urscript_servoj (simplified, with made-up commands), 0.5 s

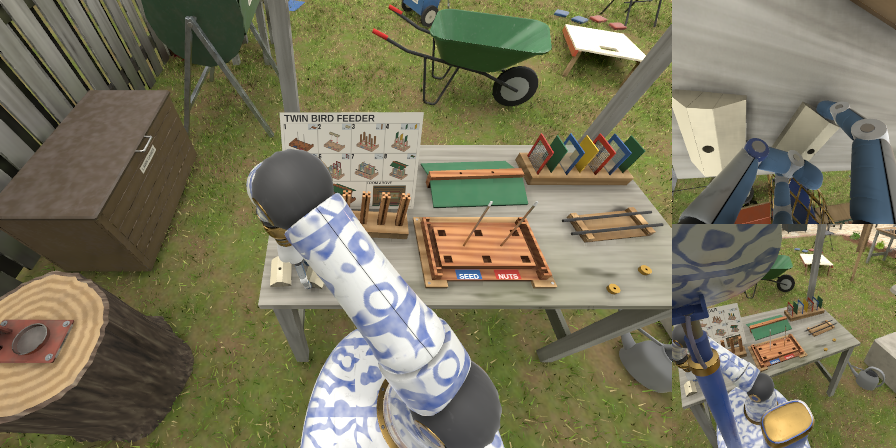R joints -47 51 -12 100 3 40 143, 421 238 816, -6 -21 -97, -27 -94 22, 72, tips 0 28 100, 46 23 149, -46 23 149. Torso joints 578. Base. Head 0 54. Camera 13 151 1593, 59 0 -81, 0 -100 0
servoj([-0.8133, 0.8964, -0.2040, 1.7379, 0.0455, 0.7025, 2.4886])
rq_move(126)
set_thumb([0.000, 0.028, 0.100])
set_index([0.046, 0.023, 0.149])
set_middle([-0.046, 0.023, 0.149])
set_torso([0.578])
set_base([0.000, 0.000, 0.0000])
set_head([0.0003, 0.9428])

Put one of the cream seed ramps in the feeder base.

servoj([-0.8246, 0.7748, -0.2284, 1.7730, 0.0386, 0.7876, 2.4806])
rq_move(153)
set_index([0.033, 0.021, 0.148])
set_middle([-0.033, 0.021, 0.148])
set_head([0.0017, 0.9432])
